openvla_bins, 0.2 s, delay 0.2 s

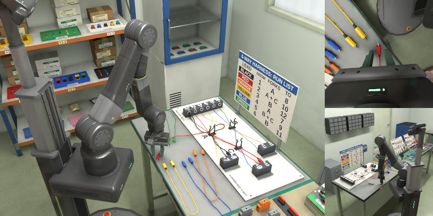R -21 221 1497, 4 83 56, -98 -8 19, 32. Base. Camera 1054, -4 -82 -56

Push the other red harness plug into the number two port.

128 132 132 128 128 128 2 128 128 128
